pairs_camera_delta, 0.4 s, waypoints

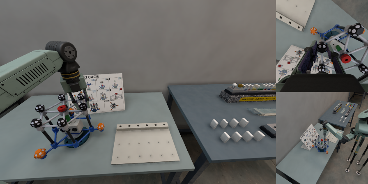R -272 61 499, -1 83 55, -84 29 -45, 30. Base. Camera 580, 0 -83 -55

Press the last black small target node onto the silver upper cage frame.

position x=+0 y=+15 z=+10 rotation rx=-0.2 ry=+0.2 rz=-0.2 grip=-30 | base forward=+0 left=+0 turn_left=+0.0
